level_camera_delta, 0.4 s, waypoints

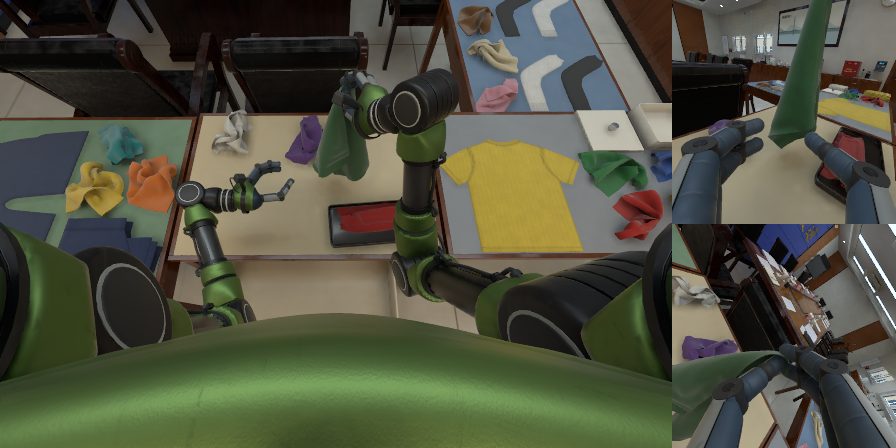R 27 431 479, -33 31 89, 38 -82 42, 0, tips 0 -6 146, 12 4 148, -12 3 147. L -151 661 404, 76 13 64, 65 0 -76, 44, tips 0 31 145, 12 -30 147, -12 -30 146. Base. Head 0 69. Camera 1638, 0 93 36, 100 0 0

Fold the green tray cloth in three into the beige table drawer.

R503496500478510533500t500516492i500486493m500489495 L501510505501500499499t500499500i500501500m500501500 B500500500
